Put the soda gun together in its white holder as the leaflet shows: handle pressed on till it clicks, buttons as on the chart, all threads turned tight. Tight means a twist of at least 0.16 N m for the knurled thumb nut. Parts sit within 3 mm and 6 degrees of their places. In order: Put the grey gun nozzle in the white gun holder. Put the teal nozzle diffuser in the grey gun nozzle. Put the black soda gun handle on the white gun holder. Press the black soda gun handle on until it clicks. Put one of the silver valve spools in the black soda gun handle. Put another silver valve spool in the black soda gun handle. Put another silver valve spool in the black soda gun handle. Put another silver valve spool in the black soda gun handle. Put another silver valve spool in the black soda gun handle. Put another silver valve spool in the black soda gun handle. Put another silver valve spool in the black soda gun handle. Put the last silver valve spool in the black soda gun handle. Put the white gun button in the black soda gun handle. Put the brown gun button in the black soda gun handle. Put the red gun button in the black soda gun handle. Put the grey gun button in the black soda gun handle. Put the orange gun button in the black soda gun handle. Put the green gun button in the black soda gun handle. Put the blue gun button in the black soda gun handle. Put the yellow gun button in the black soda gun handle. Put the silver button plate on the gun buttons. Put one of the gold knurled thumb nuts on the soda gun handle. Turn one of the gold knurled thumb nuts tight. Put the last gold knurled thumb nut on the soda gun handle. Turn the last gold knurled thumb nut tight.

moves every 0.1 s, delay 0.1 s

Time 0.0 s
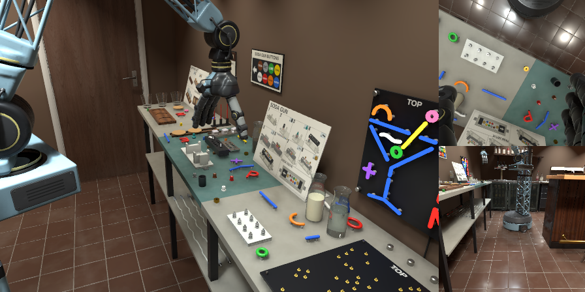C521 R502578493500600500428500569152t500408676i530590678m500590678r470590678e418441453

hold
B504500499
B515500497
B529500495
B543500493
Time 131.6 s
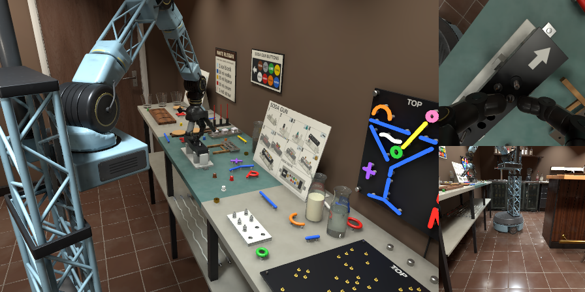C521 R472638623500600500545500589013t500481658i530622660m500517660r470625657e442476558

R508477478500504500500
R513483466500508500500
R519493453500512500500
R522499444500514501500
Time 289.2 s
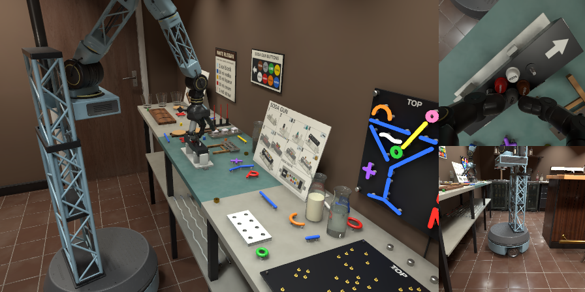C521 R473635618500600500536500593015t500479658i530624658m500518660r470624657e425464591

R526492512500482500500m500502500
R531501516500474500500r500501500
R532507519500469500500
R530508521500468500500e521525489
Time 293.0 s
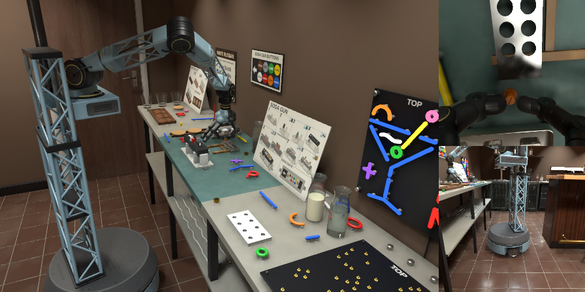C521 R508657673500600500403500474010t500482658i530624657m500516660r470625657e460514597

Rt500503500m500495500
Rt500499499m500499499
Rt500501498i500498502m500496497r500497502
Rt500503497i500493506m500494496r500493506
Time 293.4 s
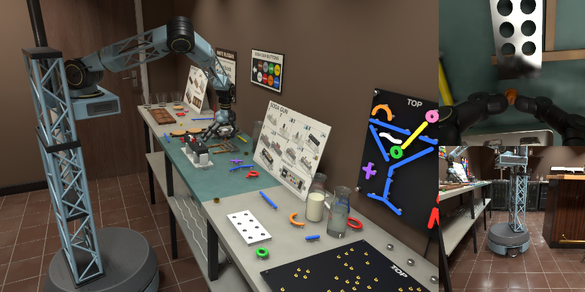C521 R508657673500600500403500474007t500483658i530624657m500513661r470625657e460514597

Ri500493506m500495497r500493506
Rt500504498i500492506m500494497r500492506
Ri500492506r500492506
Ri500492506r500492506
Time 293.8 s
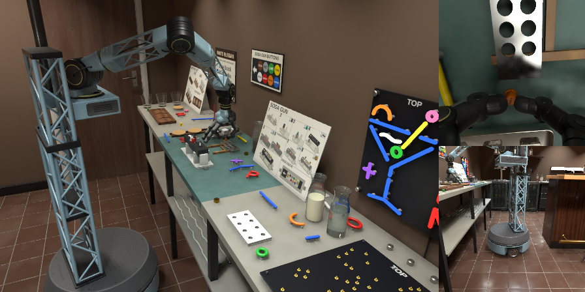C521 R508657673500600500403500474007t500482658i530616664m500513660r470616664e460514597

Ri500492505r500492505
Ri500492505r500492505
R500493498500501500500i500492505r500492505
R500480495500503500500i500492505r500492505e493488491
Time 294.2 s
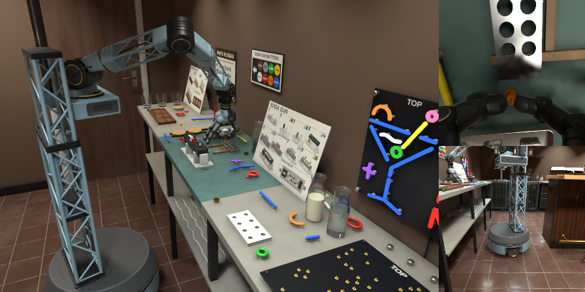C521 R507657673500600500403500474007t500482658i530606670m500513660r470606671e460513597

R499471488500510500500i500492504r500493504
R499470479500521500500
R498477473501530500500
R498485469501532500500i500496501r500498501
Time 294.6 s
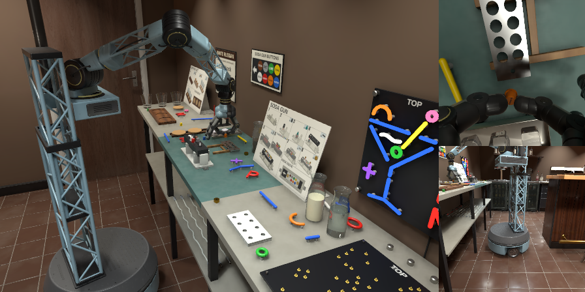C521 R507646667500600500400500495007t500482658i530598675m500513660r470599675e454503592

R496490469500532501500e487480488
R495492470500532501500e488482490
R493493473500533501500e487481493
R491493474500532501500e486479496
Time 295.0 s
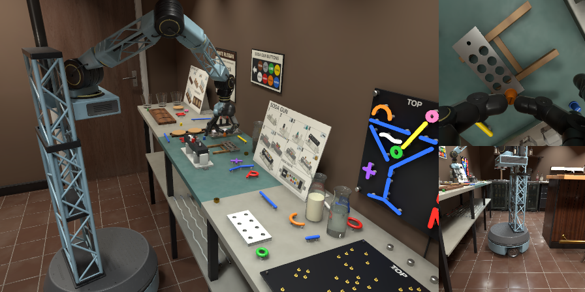C521 R506642654500600500409500541004t500483658i530594676m500511659r470598676e449495588

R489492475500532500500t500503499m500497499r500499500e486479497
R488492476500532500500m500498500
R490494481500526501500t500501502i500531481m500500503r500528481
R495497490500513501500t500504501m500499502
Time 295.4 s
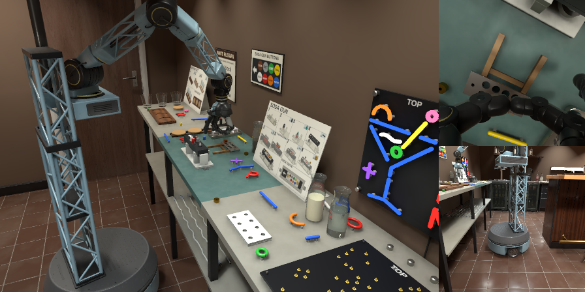C521 R501639644501600500437500578000t500486657i530595676m500507658r470597675e443486587

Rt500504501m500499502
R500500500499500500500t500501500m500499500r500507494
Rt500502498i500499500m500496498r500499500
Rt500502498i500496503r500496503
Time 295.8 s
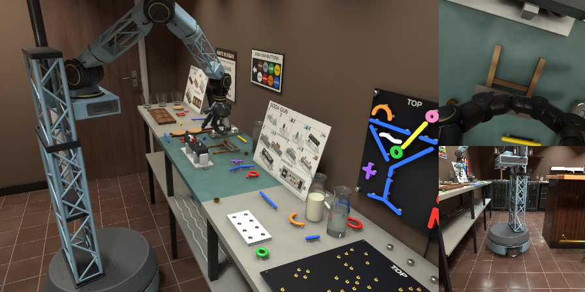C521 R501638643500600500442500582000t500488659i530624657m500508660r470624658e443485587

Ri500495504r500495504
R503502507t500500499i500498502m500499499r500498502
R507506517t500494500i500502499m500507500r500502499
R511509526t500489500i500504496m500514500r500504496
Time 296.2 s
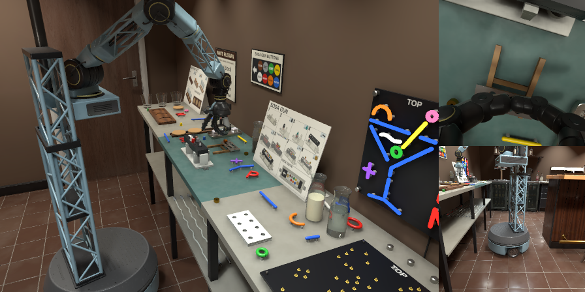C521 R501639644500600500442500582000t500487658i530620661m500508660r470620661e444487589

R513510529t500489501i500504496m500514501r500504496
R512509526t500492500
R509507521m500504500
R506505513
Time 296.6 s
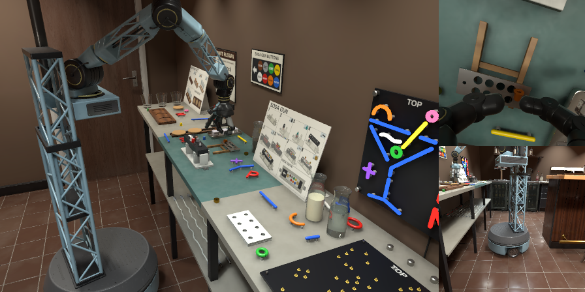C521 R506643655500600500442500582021t500477658i530624657m500522660r470624657e450492597

hold
hold
hold
R500500500501513499500t500502500m500499500
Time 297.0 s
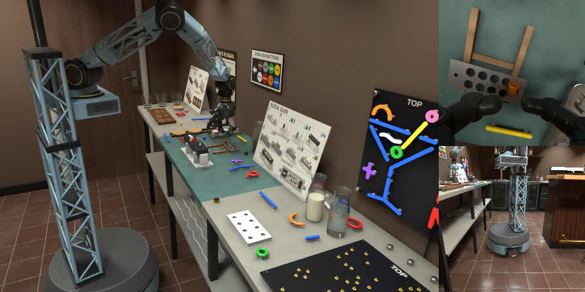C521 R507643658500600500442500582023t500475658i530624657m500522660r470624657e450493598

R500500501502525498500i500500501r500500501e496491507
R500499501503531497500t500504499i500496503m500495498r500496503
R500500501502531497500t500501500i500500501m500499500r500500501
R500500500502531497500
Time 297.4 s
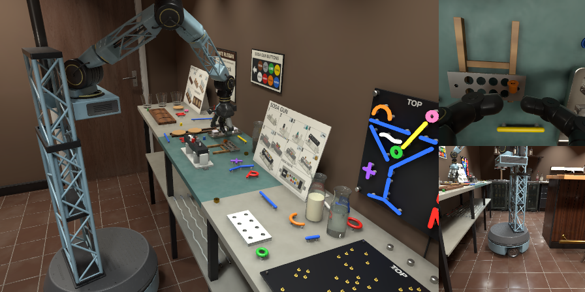C521 R507644658503600502473499596018t500478657i530622659m500520659r470622659e449488603

R500500501502531497500
R500499500501531497500i500501499
R500499501500530497500
R500500502500530497500
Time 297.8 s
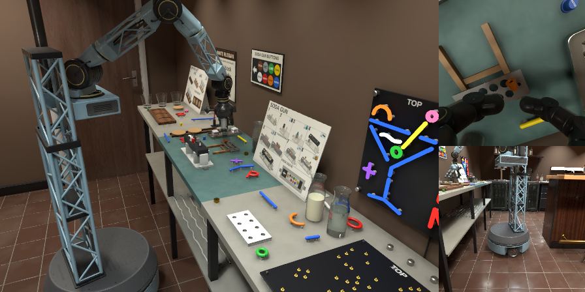C521 R508644658509600501523497597019t500478658i530624657m500520660r470624657e446483613

R500500502500531497500e494490531
R500500501499531497500
R500500501499531497500
R500500502498530497500
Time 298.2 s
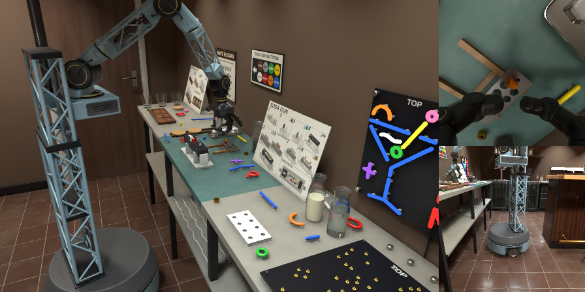C521 R508644658512599496559496581019t500478658i530625657m500520660r470624657e444479627

R500500502498530497500
R501500502498531497500
R501500501497531497500
R500501502497531498500e496504532
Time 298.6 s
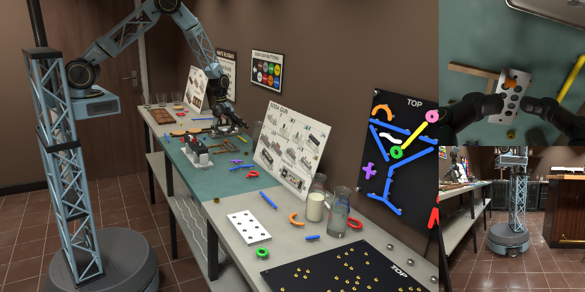C521 R508644658513599489588494547019t500478658i530625657m500520660r470624657e441479642

R500501502497531498500
R501501501496531499500
R501501501496530499500
R500501501496530499500
